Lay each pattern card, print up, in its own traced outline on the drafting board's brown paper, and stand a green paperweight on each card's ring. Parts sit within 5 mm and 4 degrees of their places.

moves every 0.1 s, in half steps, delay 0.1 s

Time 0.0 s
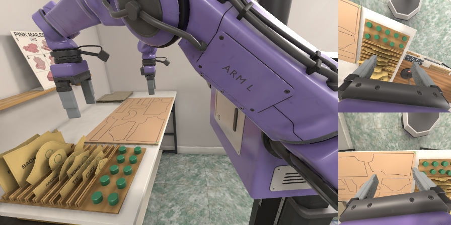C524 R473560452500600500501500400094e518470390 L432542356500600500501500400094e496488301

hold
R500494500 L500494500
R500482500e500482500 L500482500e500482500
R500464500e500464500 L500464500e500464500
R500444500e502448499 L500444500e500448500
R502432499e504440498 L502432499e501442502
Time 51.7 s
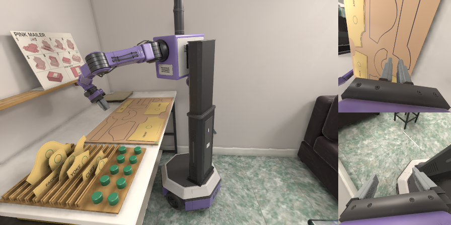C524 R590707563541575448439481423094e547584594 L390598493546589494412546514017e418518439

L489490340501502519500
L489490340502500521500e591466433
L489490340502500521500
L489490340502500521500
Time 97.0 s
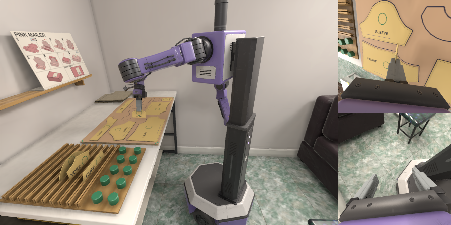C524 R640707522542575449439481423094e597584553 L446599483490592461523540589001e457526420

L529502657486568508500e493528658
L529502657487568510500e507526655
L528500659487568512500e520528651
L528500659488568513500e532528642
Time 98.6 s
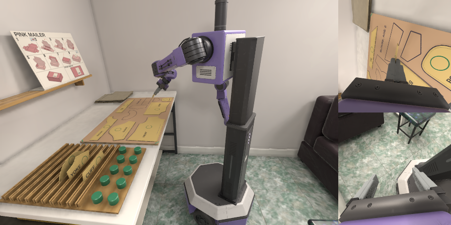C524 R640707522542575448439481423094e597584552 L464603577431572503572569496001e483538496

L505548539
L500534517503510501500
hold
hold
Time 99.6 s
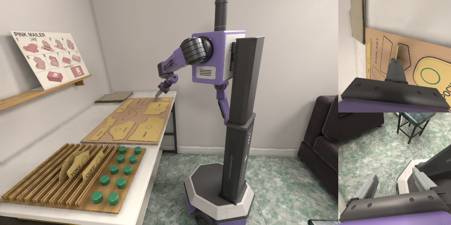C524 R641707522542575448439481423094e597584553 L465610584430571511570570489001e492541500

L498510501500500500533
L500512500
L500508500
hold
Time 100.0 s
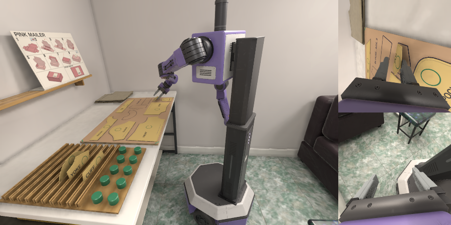C524 R641707522542575448439481423094e597584553 L465611584430571511570571489034e492541500

hold
L507502497
L514504497
L518506497
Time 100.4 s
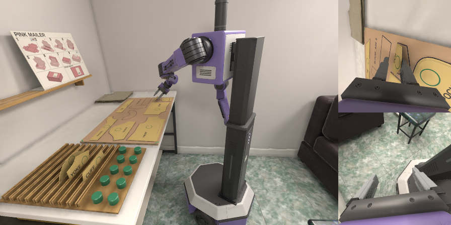C524 R640707522542575448439481423094e597584553 L465612584430571511570571489034e492541500

L521504498
L524502497
L526498496
L526484496
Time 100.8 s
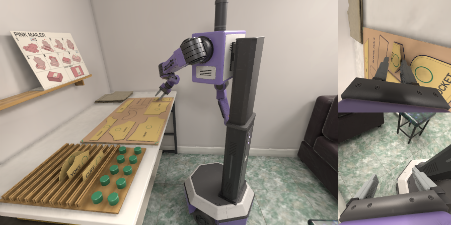C524 R641707522542575448439481423094e597584553 L468612583430571511570570489034e493542501

L524468497e490496496
L518450497e481490495
L514440497
L507444497
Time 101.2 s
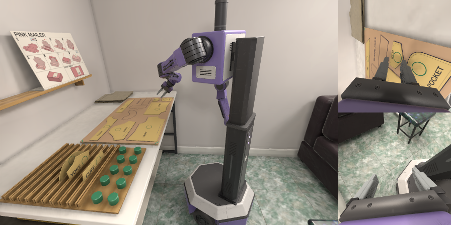C524 R641707522542575448439481423094e597584552 L472608583431571512570570489034e491541500

L502456499
L500474500
hold
hold
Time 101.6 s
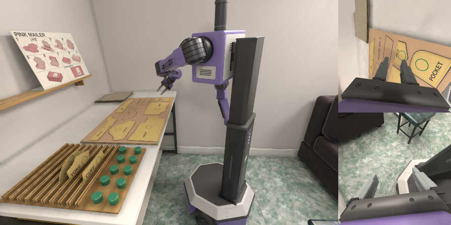C524 R640707522542575448439481423094e597584553 L473601583430571512570570489034e488538499

hold
hold
L499502481499494498540
L497504460498486494540
L493506429498474490531e462514464
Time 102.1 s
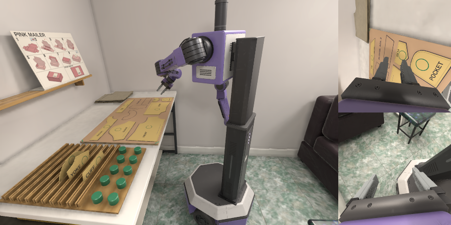C524 R640707522542575448439481423094e597584553 L473601582430571511570570489049e488538499

L489506405498466486500e447518450
L486508387501460480500e438520437
L484508377500456478500e434516428
L486508370502452478500e434514423
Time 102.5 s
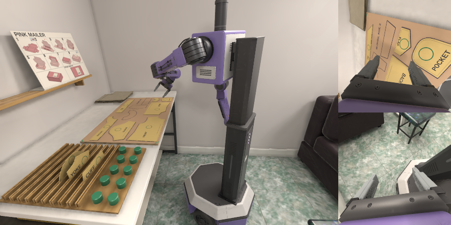C524 R641707522542575448439481423094e597584553 L472602571434575501575566500080e481540493

L487508367502452478500e436510418
L488508369504450477500e439506413
L488508369504452479500e441500407
L488510369504450479500e444494404
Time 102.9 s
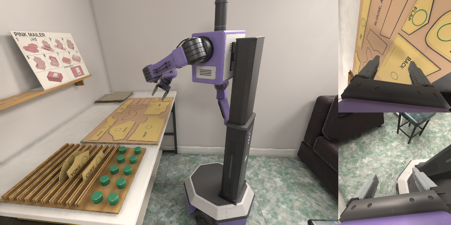C524 R640707522542575448439481423094e597584553 L470603551445583488581556519080e471542480

L488510369506452478500e447492396
L489510371509450479500e453492390
L489508371509450479500e459490383
L490508370510450481500e467490375
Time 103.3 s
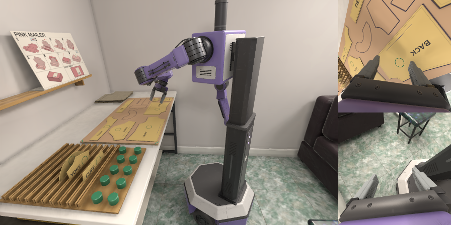C524 R640707522542575448439481423094e597584552 L468605532459589480579546541080e462541465

L489508373511452480500e475490370
L490508375514452481500e484486364
L490508375515452483500e492482359
L488506375516452485500e503478354
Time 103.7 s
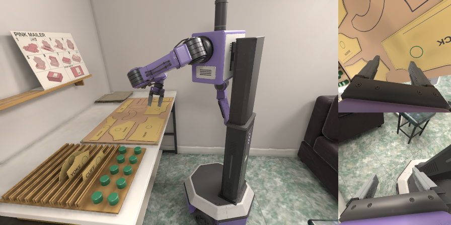C524 R641707522542575448439481423094e597584552 L466606513474594477570535563080e458540446

L488506375516452485500
L488506375516452487500
L487508378518452486500
L487508378519452488500
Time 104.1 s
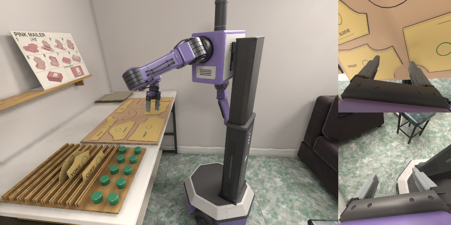C524 R640707522542575448439481423094e597584552 L464607494486597481554524581080e459536424

L486508380520452490500
L486508380520452492500
L487512382521454494500
L486518391519456494500
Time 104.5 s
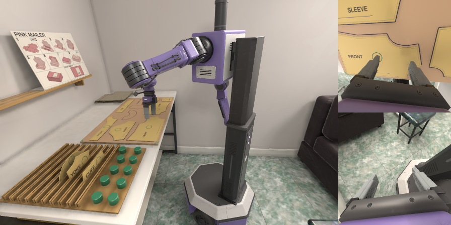C524 R640707522542575448439481423094e597584552 L462608476496599489533512594080e466527403

L487522404518462497500
L490528428512472497500
L494530453508482499500
L497524477
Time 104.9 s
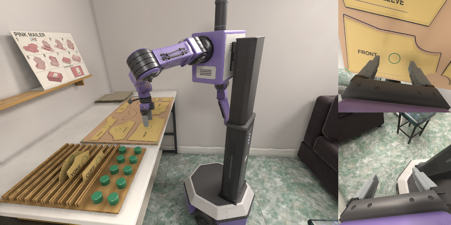C524 R641707522542575449439481423094e597584552 L460611460500600498512502599080e476517389

hold
hold
hold
hold
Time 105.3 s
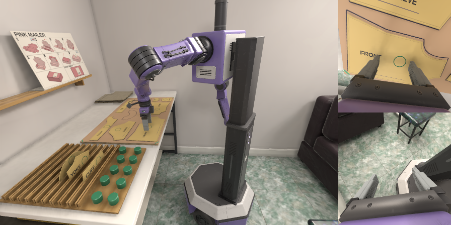C524 R640707522542575448439481423094e597584552 L460614458500600500508500600080e477516388

L498510501
L498520501
L498526501
L500524500
hold
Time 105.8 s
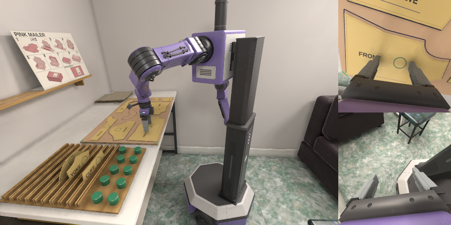C524 R640707522542575449439481423094e597584552 L460616458500600500508500600080e476517389

L498508501
L492508501
L486508502
hold
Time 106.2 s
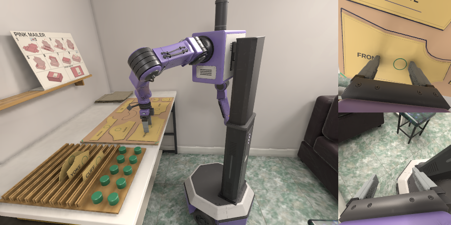C524 R641707522541575449439481423094e597584552 L460618458500600500508500600079e476517389

L486508502
hold
L493508499
hold
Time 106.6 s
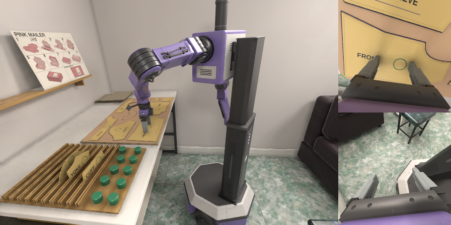C524 R641707522541575448439481423094e597584552 L458618458500600500508500600080e475518389

hold
L496506500
L496502500
L496492500
L496478500
L498452501
L501428502
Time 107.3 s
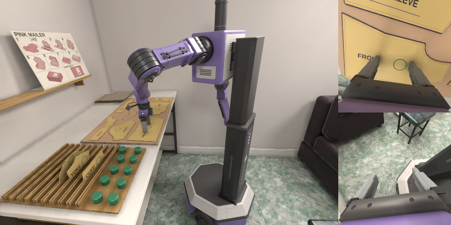C524 R640707522542575448439481423094e597584552 L458617458500600500508500600080e476517389

L502422499
L502430499
L500450500
L500470500
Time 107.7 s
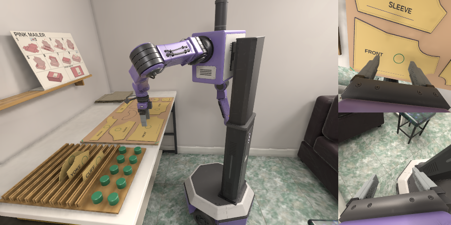C524 R641707522542575448439481423094e597584552 L458606458500600500508500600080e479513386

hold
hold
hold
hold
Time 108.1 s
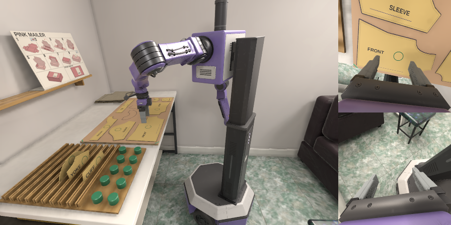C524 R640707522542575448439481423094e597584552 L458602458500600500508500600080e480512385

L492500486500492500460
L483498468500484500460
L469496444500470500460e529468482
L459492426500462500479
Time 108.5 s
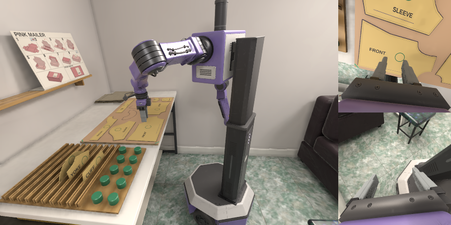C524 R640707522542575448439481423094e597584552 L457602456500600500504500600031e481512384

L450492410500452500500
L445490402500448500500
L443490398500446500500
L443490396500446500500
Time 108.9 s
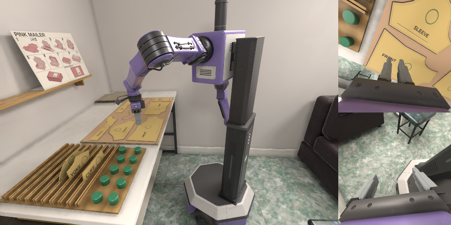C524 R640707522542575449439481423094e597584553 L449601443500600500480500598020e487506381

L443490396501446502500
L444490395500446500500
L444490395500444500500
L443490398500444500500e516484496
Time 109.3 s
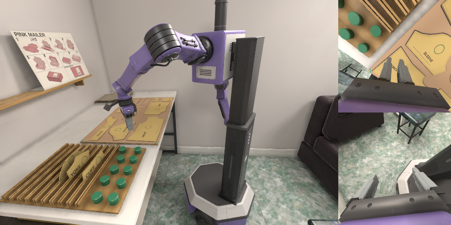C524 R640707522542575448439481423094e597584553 L441600427500600501453500588020e493502378

L443490398500444500500
L443490396498444501500
L443490396499446503500
L443490396499446503500
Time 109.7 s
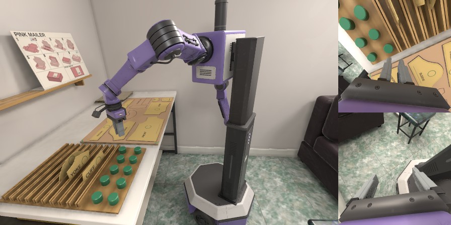C524 R640707522542575448439481423094e597584553 L432598411500600500429500571020e495500377

L445490397501446502500
L445492397500444500500
L445494397500444500500
L443496398500446500500
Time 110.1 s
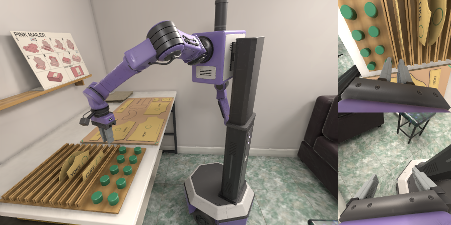C524 R640707522542575449439481423094e597584553 L424597396500600501412499548020e495501377

L446502403498450501500
L452510414498454501500
L465520434498466501500
L476524456498476501500
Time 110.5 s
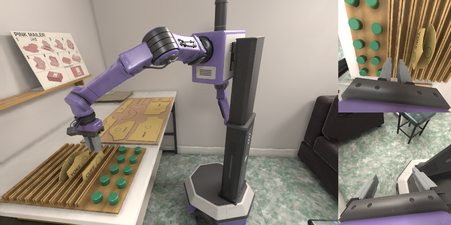C524 R640707522542575449439481423094e597584553 L416597381500600501403500523020e491504378

L487522477
hold
hold
hold
